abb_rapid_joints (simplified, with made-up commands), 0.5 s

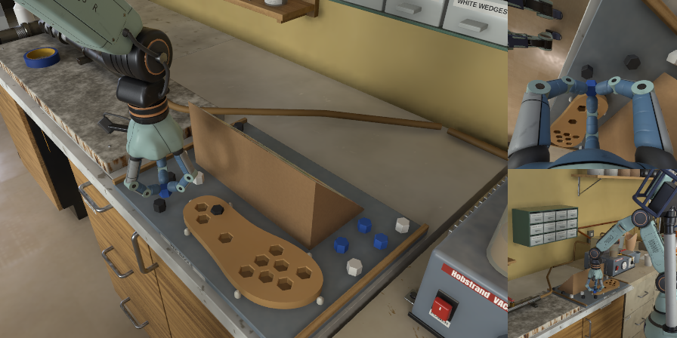R joints -2 14 117 -1 41 17, 402 13 58, 0 -1 -100, 97 -24 0, 14, tips 0 -17 132, 12 7 132, -13 7 132. Torso joints 271. Base. Camera 17 -454 554, 64 46 -62, 57 -82 -2
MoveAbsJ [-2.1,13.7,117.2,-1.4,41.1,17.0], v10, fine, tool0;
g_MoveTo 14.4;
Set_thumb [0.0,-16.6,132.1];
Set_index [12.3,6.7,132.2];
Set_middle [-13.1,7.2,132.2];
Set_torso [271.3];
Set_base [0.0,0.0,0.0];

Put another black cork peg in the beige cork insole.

MoveAbsJ [-11.1,16.8,116.6,-2.9,38.8,27.1], v150, fine, tool0;
g_MoveTo 0.0;
Set_thumb [0.0,-11.1,128.6];
Set_index [4.7,2.2,126.7];
Set_middle [-5.1,2.6,126.7];
Set_base [-0.1,-0.1,0.0];
